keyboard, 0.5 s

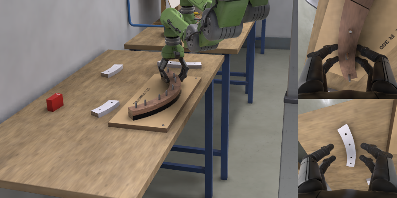R 159 594 2166, 0 100 0, -49 0 -87, 66, tips 18 -41 147, 18 41 146, -18 41 146, -18 -41 147. L 74 657 1864, 0 100 0, -99 0 -16, 42, tips 19 28 146, 18 -29 146, -18 -29 146, -18 29 146. Base. Camera 710, -2 37 93, 100 5 0

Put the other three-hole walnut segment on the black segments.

R> a34 f11 w5 q6 L> a18 r49 s23 e1 z25 thumb 0 14 0 index 0 -13 0 middle 0 -13 0 ring 0 13 0
